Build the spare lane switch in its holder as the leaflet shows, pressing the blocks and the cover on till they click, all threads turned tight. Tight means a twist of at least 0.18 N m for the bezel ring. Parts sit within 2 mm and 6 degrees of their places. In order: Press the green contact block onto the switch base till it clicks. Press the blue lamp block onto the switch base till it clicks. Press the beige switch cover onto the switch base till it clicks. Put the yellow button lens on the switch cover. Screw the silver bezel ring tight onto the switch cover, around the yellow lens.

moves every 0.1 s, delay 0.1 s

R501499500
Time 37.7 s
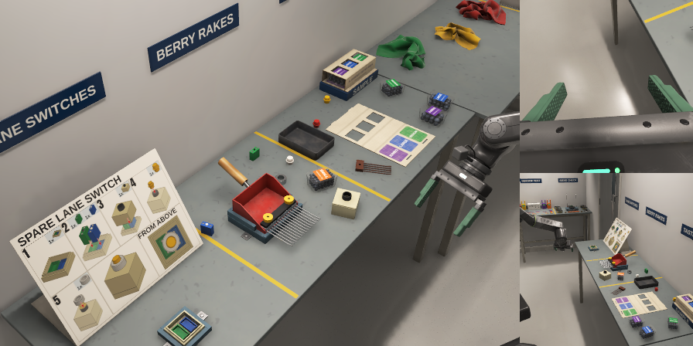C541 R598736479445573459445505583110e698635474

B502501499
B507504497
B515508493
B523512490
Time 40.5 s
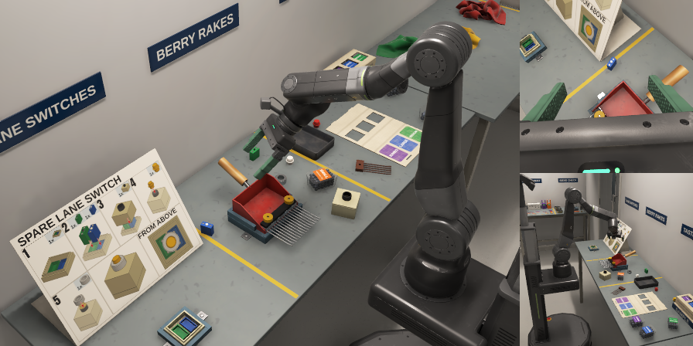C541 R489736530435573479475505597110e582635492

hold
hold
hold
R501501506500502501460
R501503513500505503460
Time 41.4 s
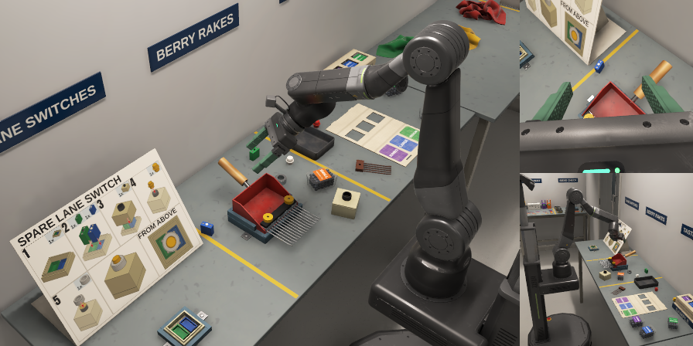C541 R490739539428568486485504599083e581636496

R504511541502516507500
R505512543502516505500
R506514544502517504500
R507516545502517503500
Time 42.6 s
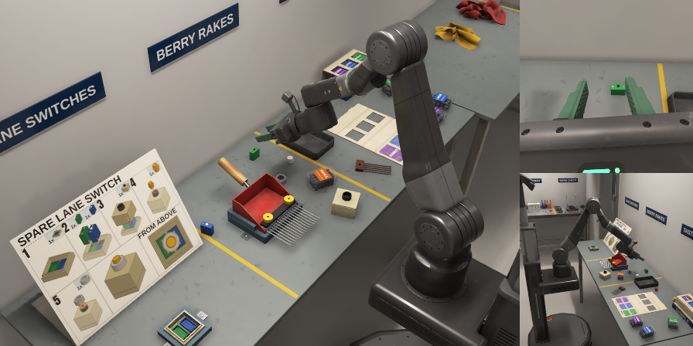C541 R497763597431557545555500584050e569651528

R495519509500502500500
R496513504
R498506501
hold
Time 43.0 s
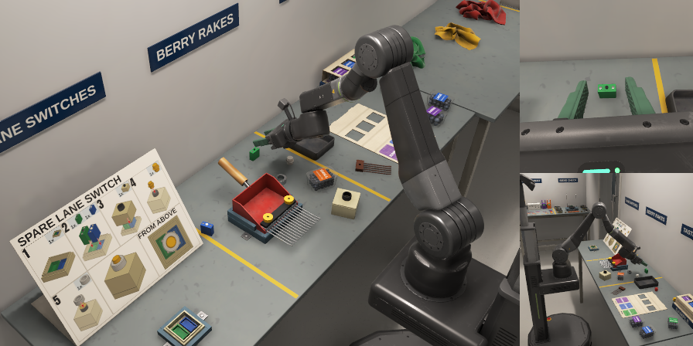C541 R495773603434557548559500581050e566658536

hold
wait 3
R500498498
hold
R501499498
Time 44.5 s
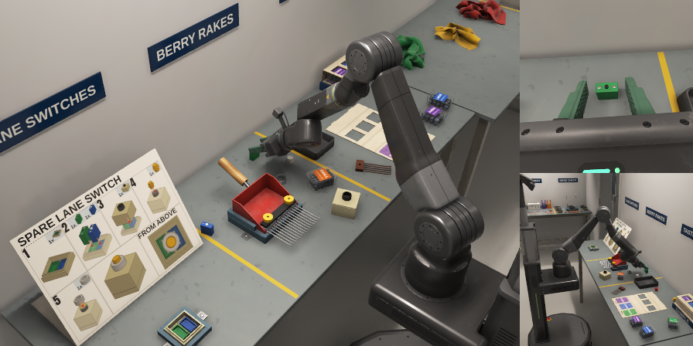C541 R491783605436558550562500579050e561666543

R498507502
hold
hold
R500499499501500500460
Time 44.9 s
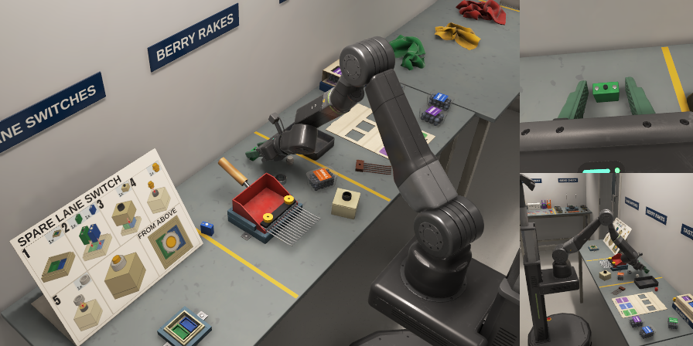C541 R490787607437558552563500578050e559670546

R500499499501500500460
R500500499500500500460
R500499499500500500460
hold
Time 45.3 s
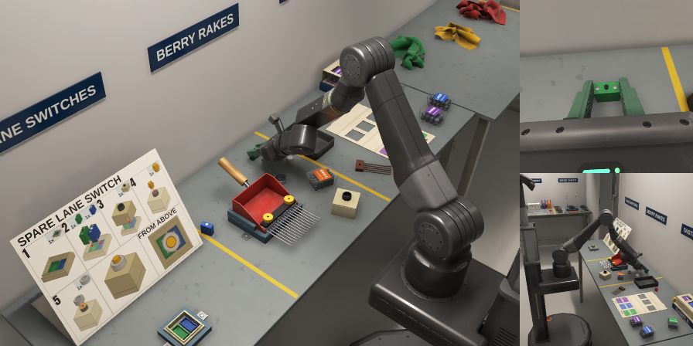C541 R490787607437557552563500577033e559670546

hold
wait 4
R500493499
R500485498500499501500
R497475496
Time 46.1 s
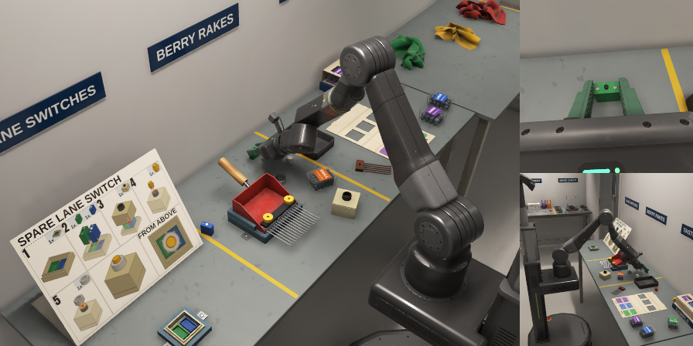C541 R489785607436557552563500578033e559669545

R493469493500498500500
R482465486501494501500
R473465480501491501500
R466468474501489501500
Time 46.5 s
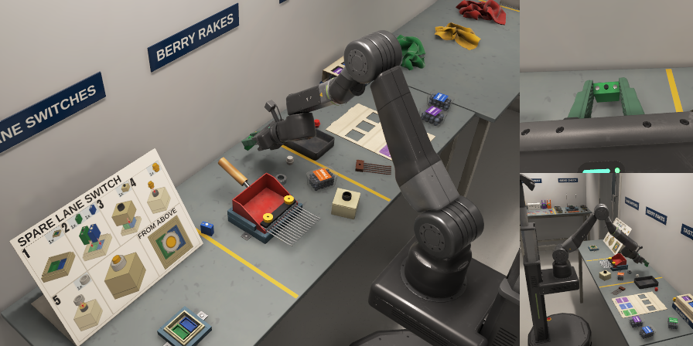C541 R484772602432556547557500582033e560662536

R462471470501487502500
R461475466501486502500
R463478463501486501500
R465482459501486501500
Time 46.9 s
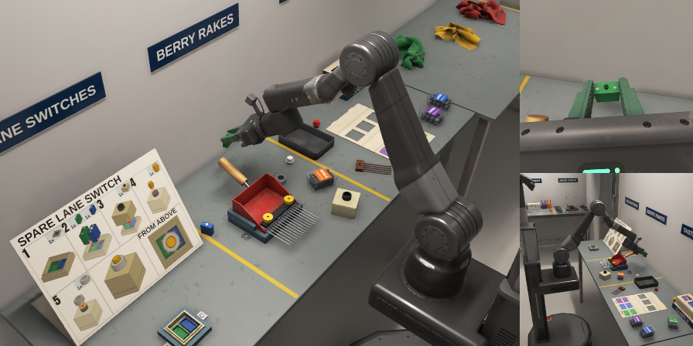C541 R467760589423554534540500592033e556657526

R469486456500486501500
R475492452500485500500
R481496449500485499500
R488500446499484498500
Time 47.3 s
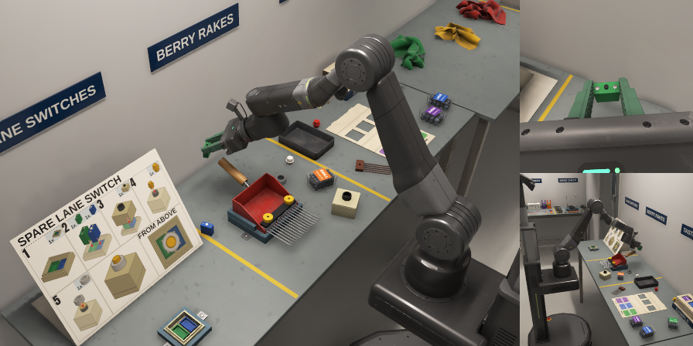C541 R454755569417554517519499598033e553655518

R493504443499484498500
R498506442500484498500
R501507442500484498500
R503507443500484498500
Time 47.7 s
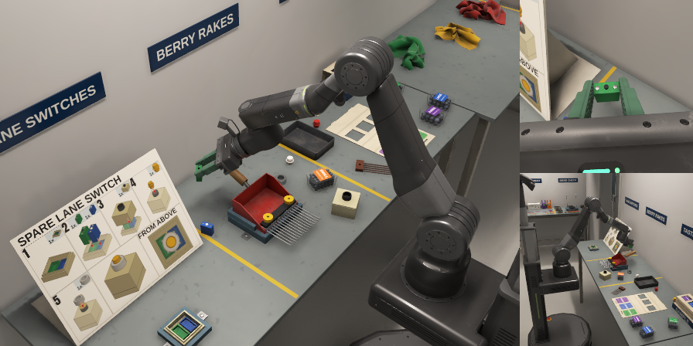C541 R451757544418557497496499600033e551653511

R504508443500484499500
R505508443499484500500
R506509443499484500500
R506510444500484500500
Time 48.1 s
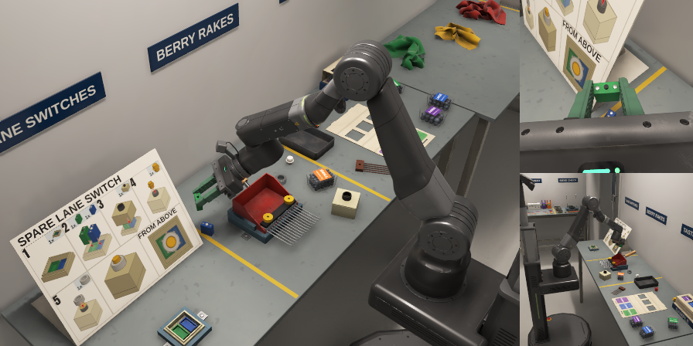C541 R453761519421558477472500596033e549652505

R506511444500485500500
R505511444500485500500
R505511445500485500500
R506511445499486500500
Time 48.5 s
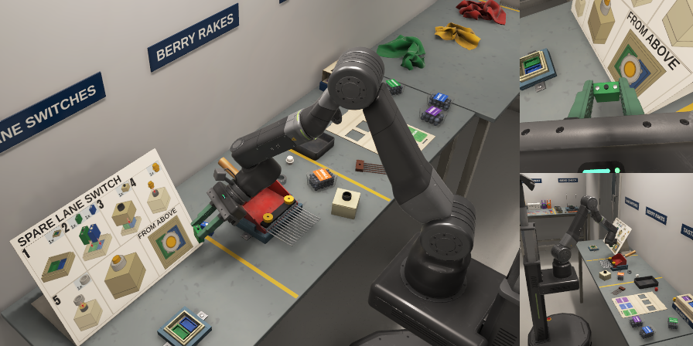C541 R455766494429558460451499587033e545653499

R507512445499486500500
R507513445500486500500
R506513447500486500500
R506511452500488500500
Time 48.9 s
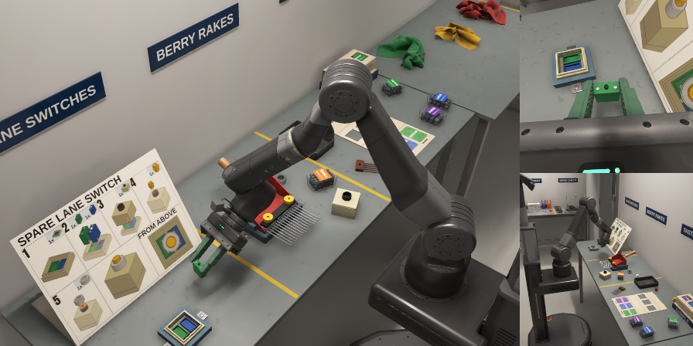C541 R457772470439558446434500575033e539655491

R506509460499490500500
R505506470499493501500
R504504480500495501500
R503501490500497500500
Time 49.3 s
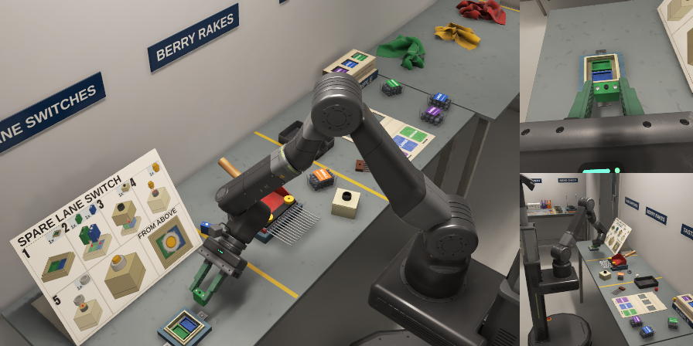C541 R459776454447557438424500565033e534659485

hold
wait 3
R501498501
R502498502
hold
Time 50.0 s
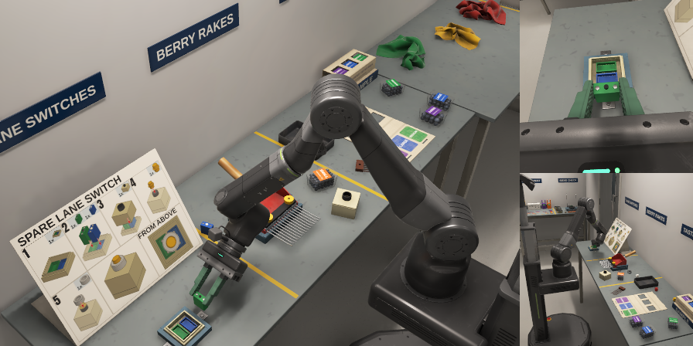C541 R459777452448557437423500564033e534659483

hold
hold
R498500495
R493500490
R488501484
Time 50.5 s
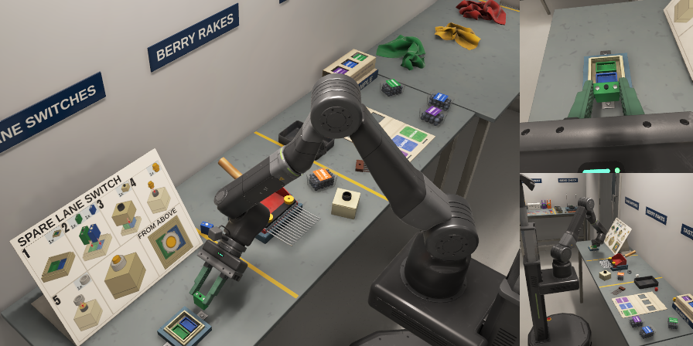C541 R459777452448557437423500564033e534659483

R485502480501501500500
R483502477
R484502478
R487502483
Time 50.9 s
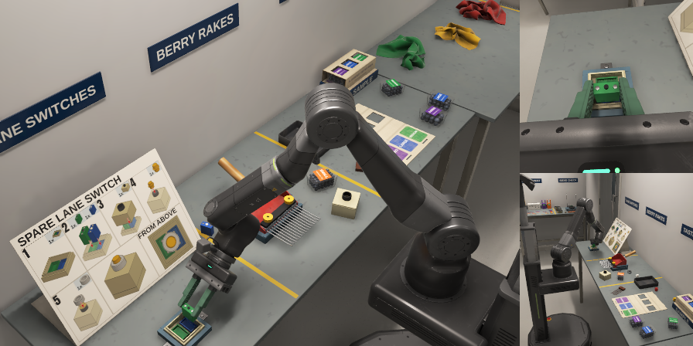C541 R452778443448558438423500564033e531662478

R491502488
R497505494
R500507499
R501507501
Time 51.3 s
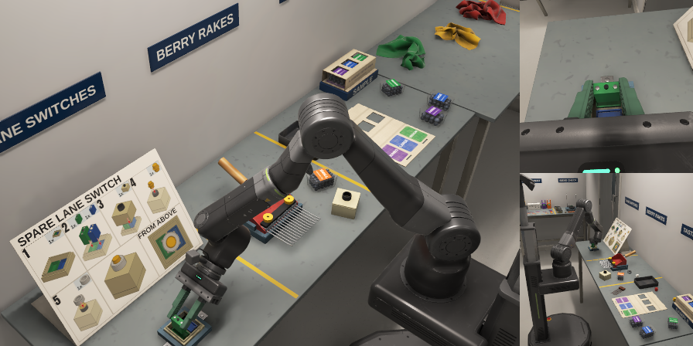C541 R447780438448558438423500564033e528665474

R501506500
R502505500
R502503500
R501501500
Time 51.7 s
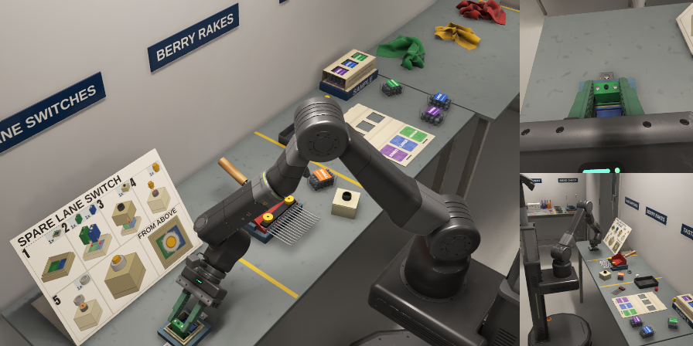C541 R447783438447558438423500564033e526667474

hold
hold
hold
R502503501
R502507501
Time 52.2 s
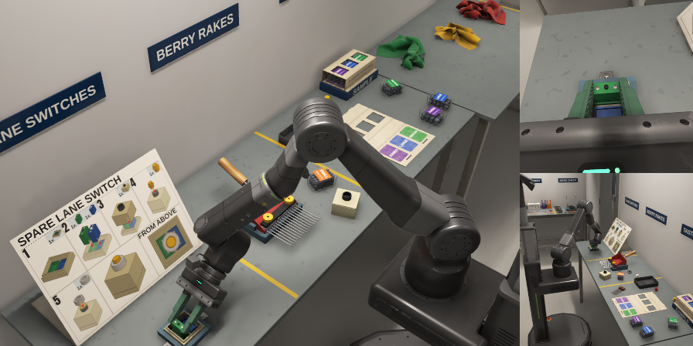C541 R447783438448558438423500564033e525667474

R501509500
R501512500
R501513500
R501514500
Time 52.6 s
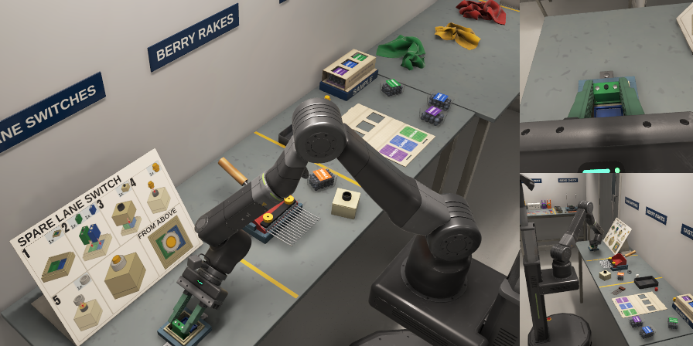C541 R447784438447556437423499564033e524668475

R501514500
hold
hold
R501507500
R501501500
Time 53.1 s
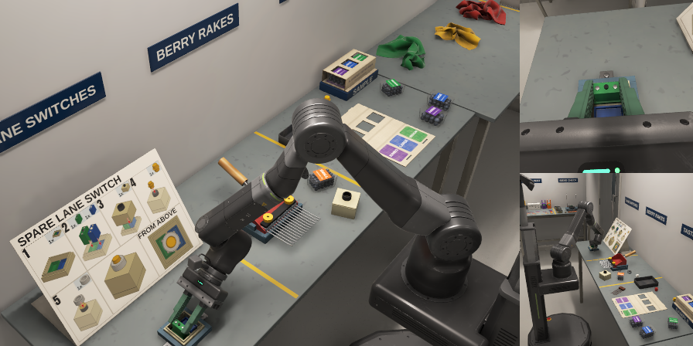C541 R447784438447556437423499564033e524669475

R501500500
R501499500501500499514
hold
hold
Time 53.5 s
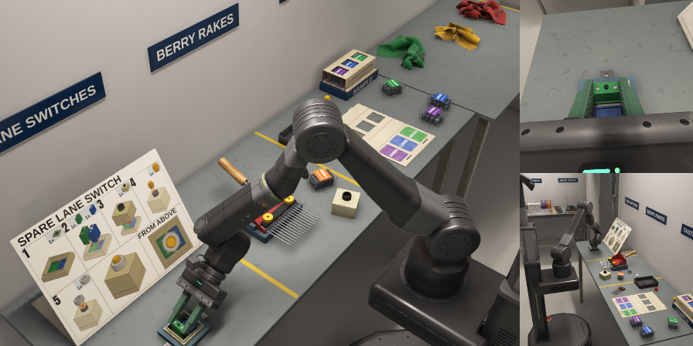C541 R447784438448558438423500564033e525668474

hold
hold
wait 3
R503492502
R504483504
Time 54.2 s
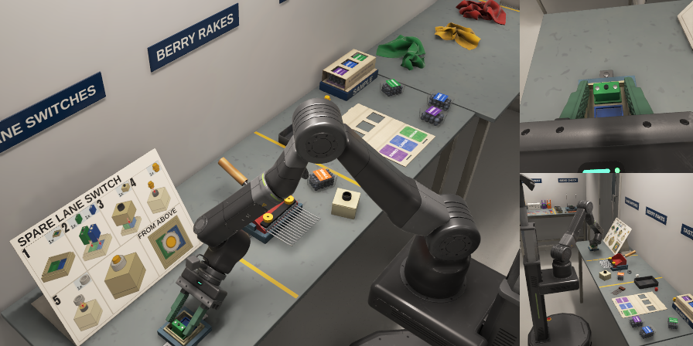C541 R447784438448559438423500564047e525667474

R506473511
R507469519501499499515
R509473532503497498500
R511480543504496497500
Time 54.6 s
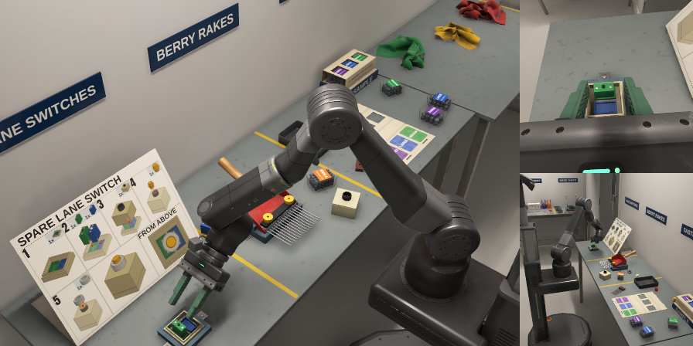C541 R450772444449560438423500563047e532660476

R512486549505495496500
R512490550507494495500
R512493551509494494500
R512494551510494494500
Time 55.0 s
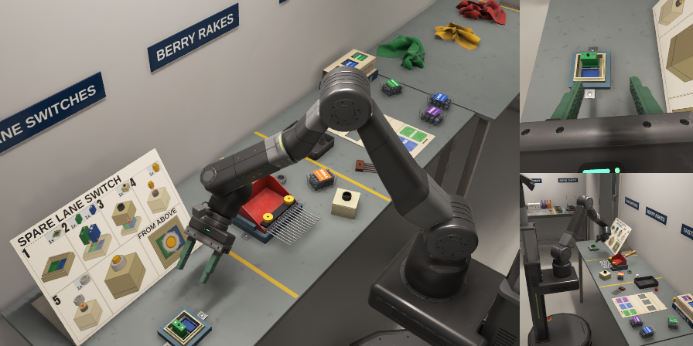C541 R454767466458568440418500557062e538655484

R512495552511494493500
R511495553512495493500
R511496553513495492500
R511496553514495492500
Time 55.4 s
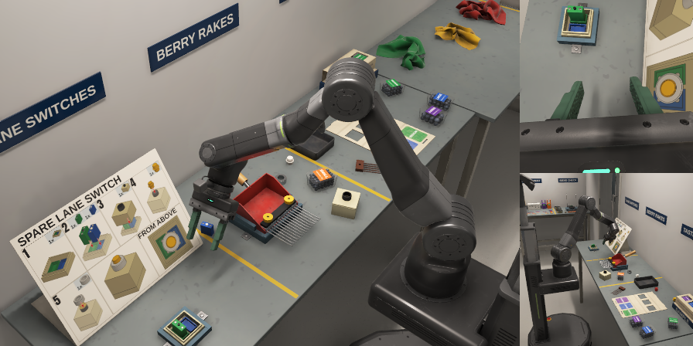C541 R459765489471581450413500550062e541654491

R509497553515496492500
R506499552516495492500
R500503548516495492500
R494507542515495493500
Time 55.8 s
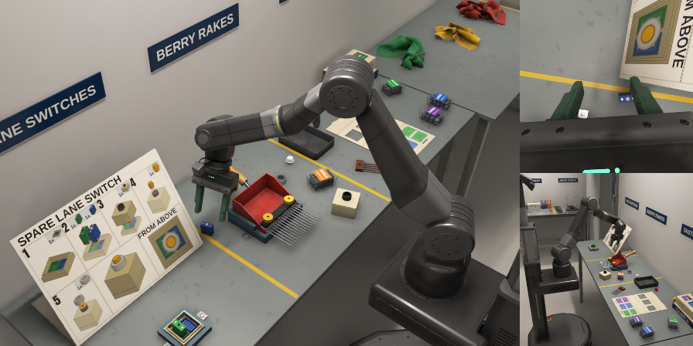C541 R462764512485593468410501543062e540655496

R492516530512496496500
R493523518508497497500
R496521507505498499500
R499515500502499500500
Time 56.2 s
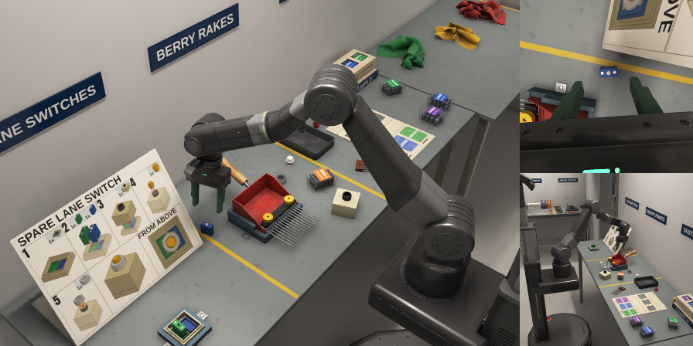C541 R459772524493598481408501539062e533662498

R501507498
R501502499
hold
hold
R500507499
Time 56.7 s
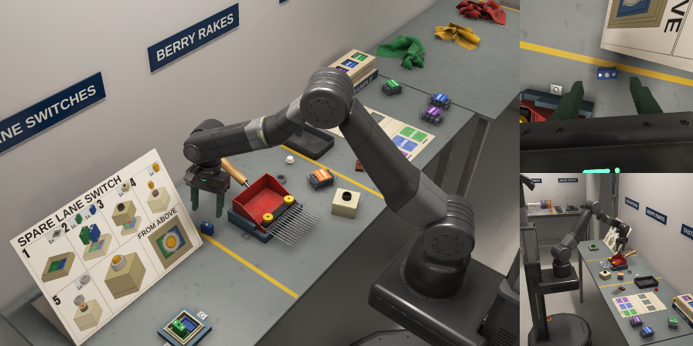C541 R459775524493598482408500538062e531664498

R500515498
R500523497500501500500
R500527497
R499523498
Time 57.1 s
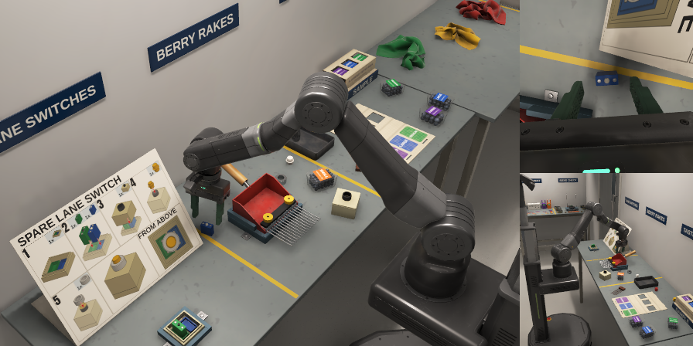C541 R458783523493598482408500539062e528667498

R500516498
R501507499
hold
hold
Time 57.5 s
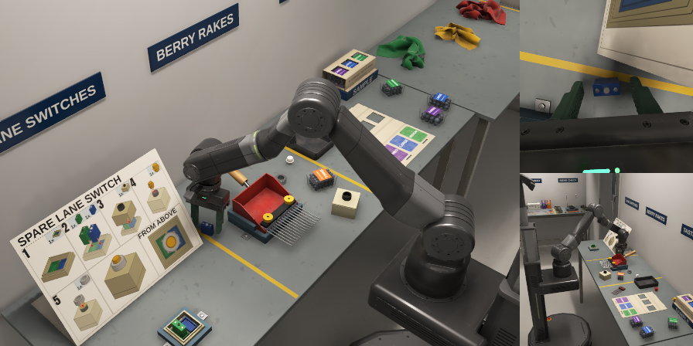C541 R458789522493598482408500539062e525671499

R501498500500501500460
R501499500500501500460
R501499500500500501460
hold
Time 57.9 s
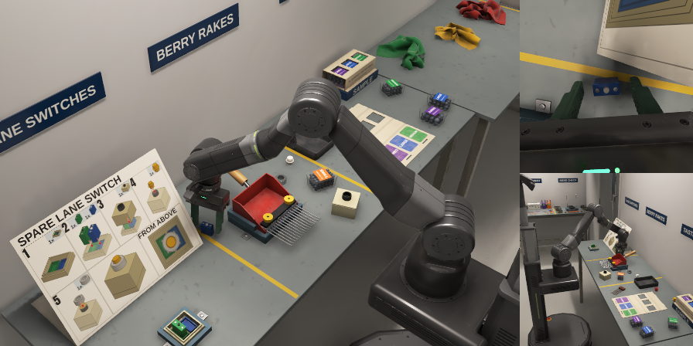C541 R458789522493598482408500540062e525671499

R501499500500500500460
R501499500500500500464
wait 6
R501492500
R502483500
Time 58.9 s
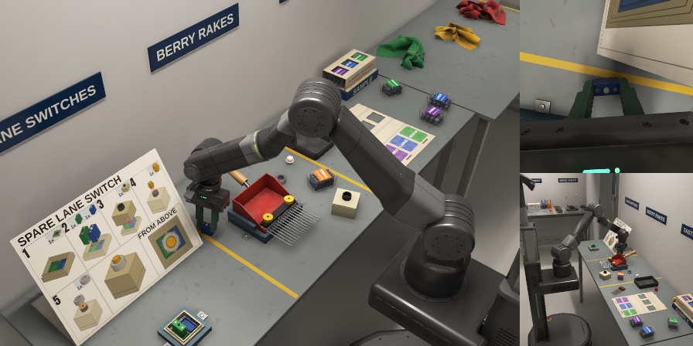C541 R458789522492598482408500540033e525671499

R503473500500501500500
R507468498500503500500
R517469491500507500500
R525475482500511499500
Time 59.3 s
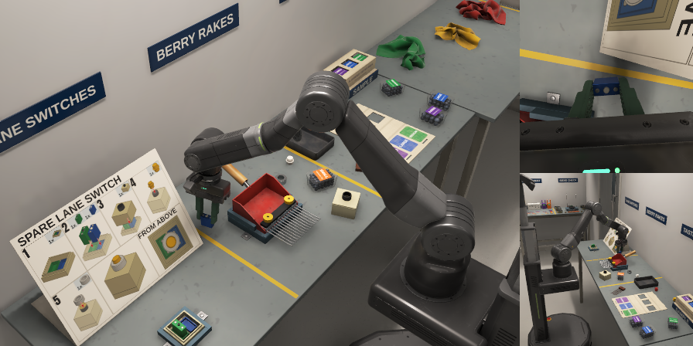C541 R459779522492598483409500542033e530665497

R516484468500510500500
R501492456500507500500
R493498451500504500500
R492500450500503500500
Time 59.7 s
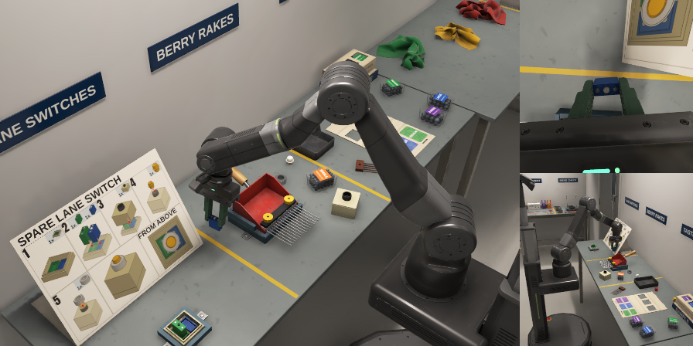C541 R465771508490598484416500554033e538656489

R491500450500503500500
R491500450500503500500
R491501451500503500500
R491501451499503500500
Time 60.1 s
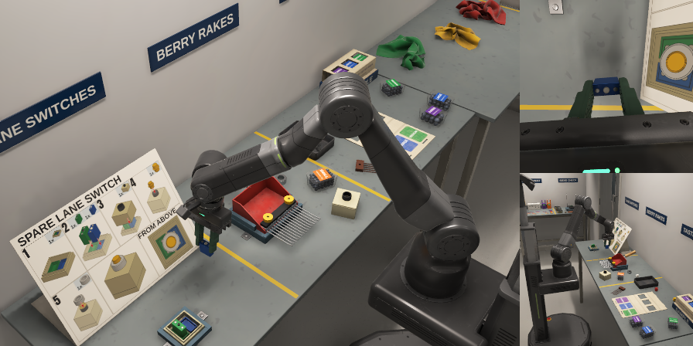C541 R460772486489598485418500558033e537656478

R491501451499503501500
R492501453500503501500
R493500458500503500500
R495500465499503500500
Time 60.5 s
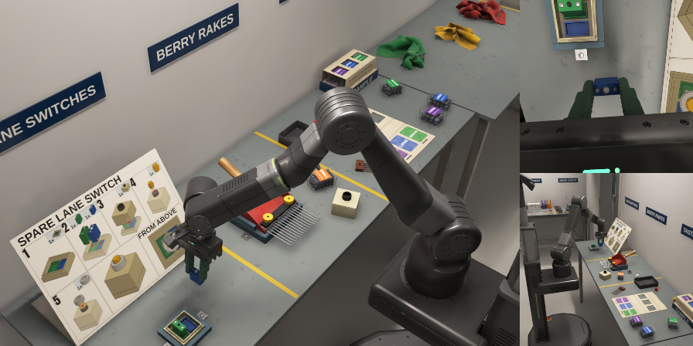C541 R456773465488598486421500561033e536658467

R496500476
R498500485499501501500
R500499492
hold
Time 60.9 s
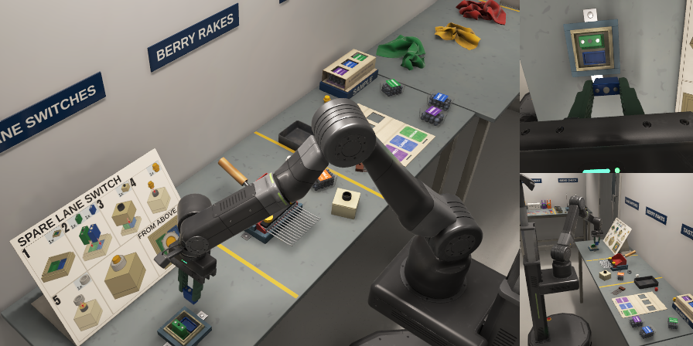C541 R454773453488598485423500564033e535659462

hold
hold
R500500496
R499501491
R498502486500501500500
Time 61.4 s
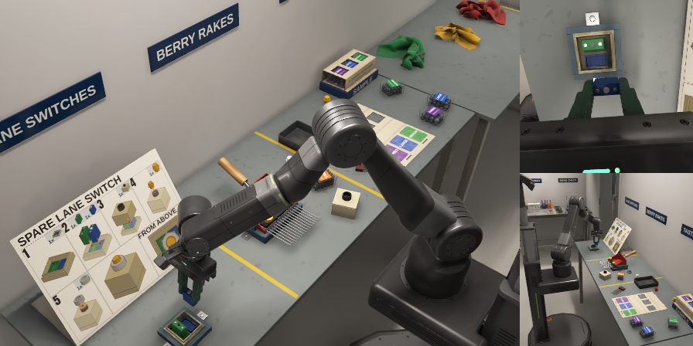C541 R454773452488598485423500564033e535659461

R498502484
R498503486500500501500
R499504490499500501500
R500507494
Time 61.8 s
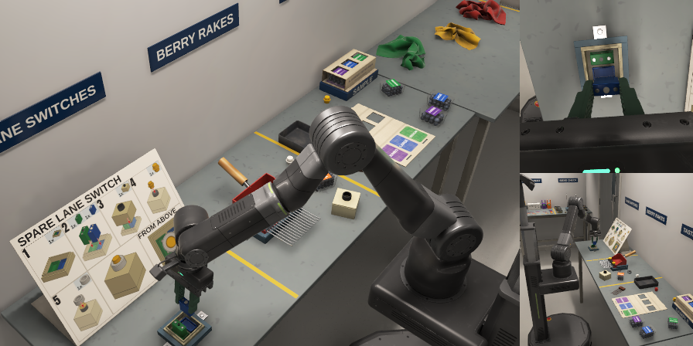C541 R452775445487598485424500565033e534661458

R501509498
R501510500
R501510501
R501511501
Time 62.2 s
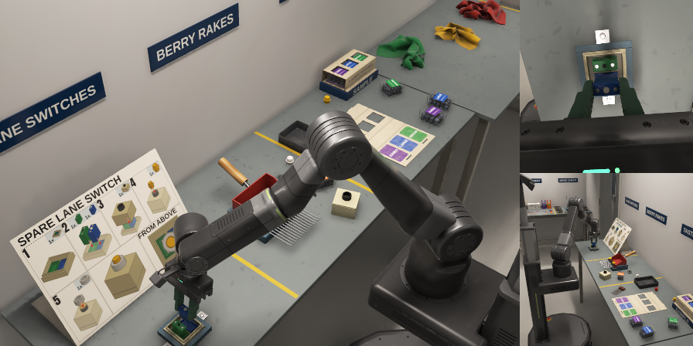C541 R452778444487598484424500565033e532663457

R502510501
R501508500
R501506500
R501504500
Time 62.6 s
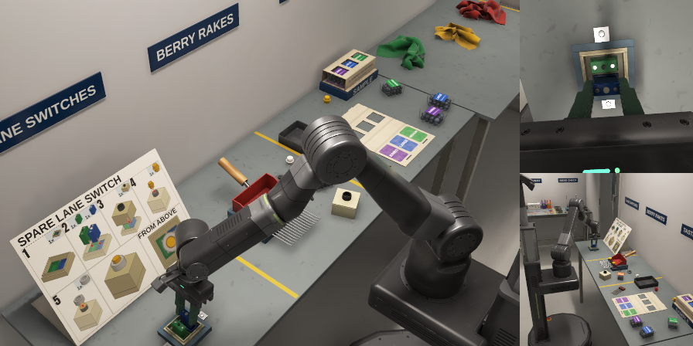C541 R452783444487598484424500565033e530665456

R501503500
R501502500
hold
hold
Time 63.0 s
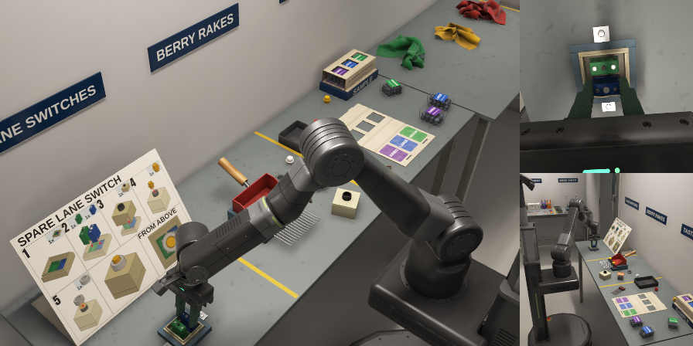C541 R452785444487598484424500565033e529666456

hold
R501503500
R501508500
R501511501
R501515501
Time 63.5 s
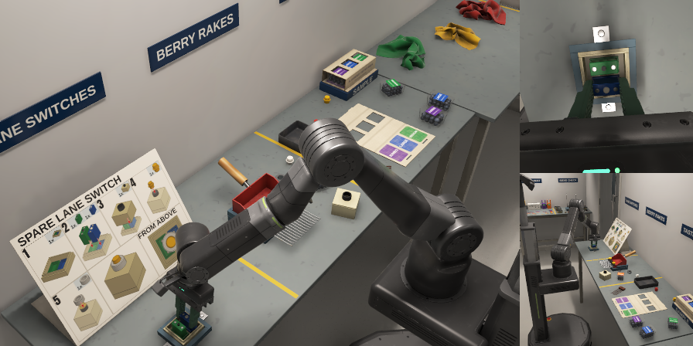C541 R452785444486598484424500565033e529666456

R501516501
R501517500
hold
hold
R501509501
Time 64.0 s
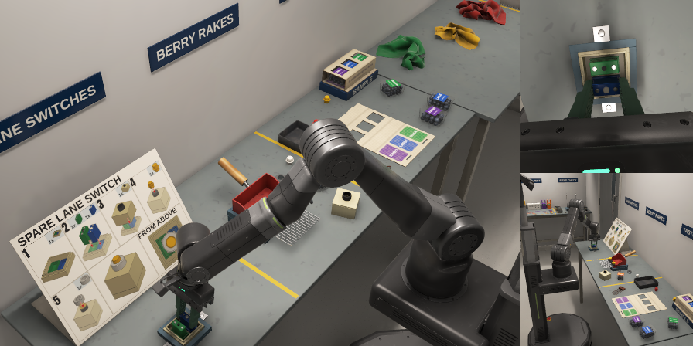C541 R452786444486598484424500565033e529667456

R501501501
R501500501
R501499501500500500514
hold
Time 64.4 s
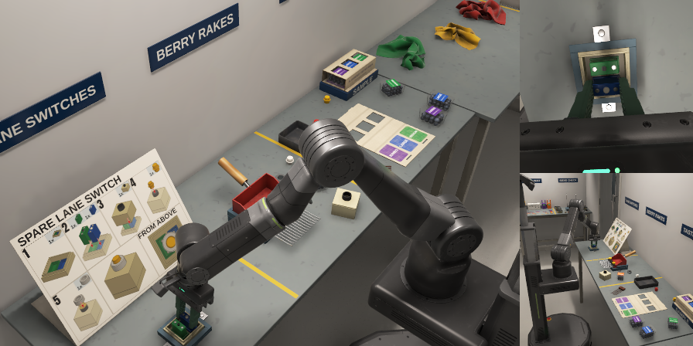C541 R452786444487598485424500565033e529666456

hold
hold
R501499500
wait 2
R501491500
R503481502499500500500
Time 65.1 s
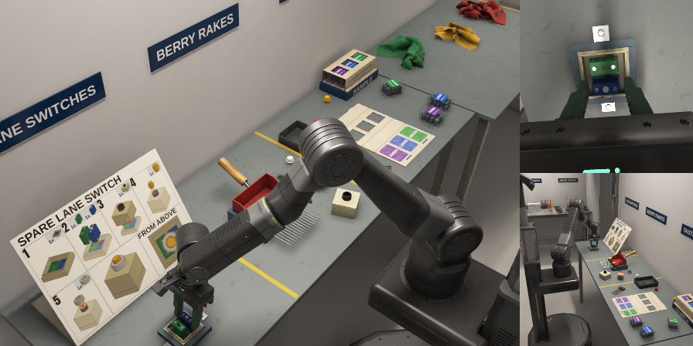C541 R452786444487598485424500565047e529666456

R510472508495499502500
R517468515491498503540
R523471521487499506540
R527477525485499508540
